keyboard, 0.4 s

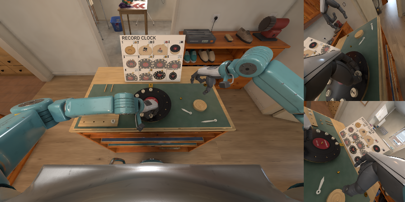R 234 374 351, 0 100 0, -51 -1 86, 47, tips 15 5 124, 15 89 124, 6 43 74. L -6 484 249, 0 100 1, -75 0 -66, 15, tips 15 -30 125, 24 -60 125, 7 -60 125. Base. Head 0 55. Camera 551, 0 82 57, 100 0 0

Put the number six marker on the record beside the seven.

R> x1 L> f10 w1 i1 q2 x14
